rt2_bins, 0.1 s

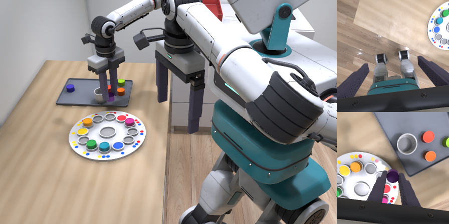R 304 -489 84, 0 -1 -100, -94 -34 0, 30. L 304 -30 302, 0 0 -100, 0 -100 0, 128. Base. Camera 660 530 790, -41 -69 -59, -87 50 2

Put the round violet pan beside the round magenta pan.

0 127 146 128 128 128 128 255 128 128 128 128 128 128 0 128 128 128
